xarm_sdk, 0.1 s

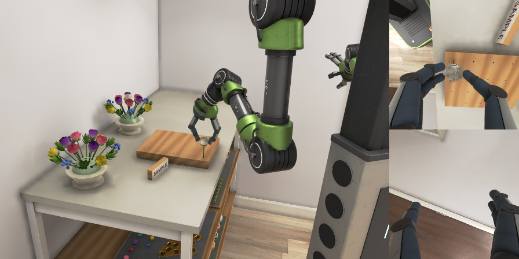R 536 -381 1162, 94 -25 -22, 29 31 90, 126, tips 0 -75 146, 12 74 147, -12 74 147. L 398 277 966, 0 0 -100, 56 83 0, 33, tips 0 25 146, 12 -25 147, -12 -25 147. Base. Camera -649 676 1471, 87 -30 -39, -31 -95 3
right.set_servo_cartesian([536.4, -381.0, 1162.1, 103.6, 21.5, 80.1])
right.set_gripper_position(850)
right.move_thumb(0.0, -74.9, 145.6)
right.move_index(11.5, 73.7, 146.7)
right.move_middle(-11.5, 73.7, 146.7)
left.set_servo_cartesian([398.5, 277.0, 965.9, 179.9, 0.2, 145.8])
left.set_gripper_position(220)
left.move_thumb(0.0, 24.8, 146.2)
left.move_index(11.5, -25.1, 146.9)
left.move_middle(-11.5, -24.7, 147.1)
base.move(0.0, 0.0, 0.0)

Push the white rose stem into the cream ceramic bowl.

right.set_servo_cartesian([536.4, -380.8, 1162.1, 103.6, 21.5, 80.1])
right.move_index(11.5, 73.6, 146.8)
right.move_middle(-11.5, 73.6, 146.8)
left.set_servo_cartesian([398.6, 277.1, 965.7, 179.9, 0.2, 145.8])
left.set_gripper_position(111)
left.move_thumb(0.0, 16.7, 143.4)
left.move_index(11.5, -19.9, 145.2)
left.move_middle(-11.5, -20.1, 145.8)
base.move(0.0, 0.1, 0.0)
